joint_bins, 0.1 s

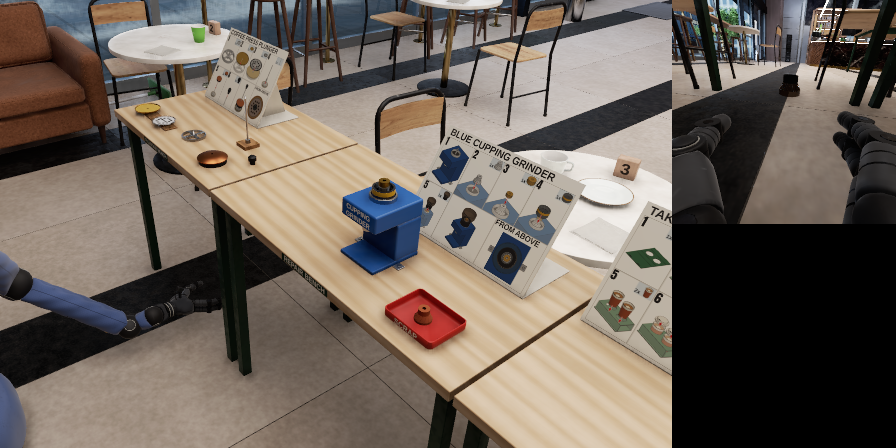R joints 37 4 124 79 -46 -15 47, 382 -985 100, 38 -92 -12, -92 -38 0, 141, tips 0 -83 177, 15 81 178, -15 81 178. Torso joints 191. Base. Camera -1599 -682 1683, 77 -34 -53, -39 -92 2

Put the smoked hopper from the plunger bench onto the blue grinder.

128 128 128 128 128 128 128 236 128 128 128 128 128 128 128 128 128 128 134 108 128
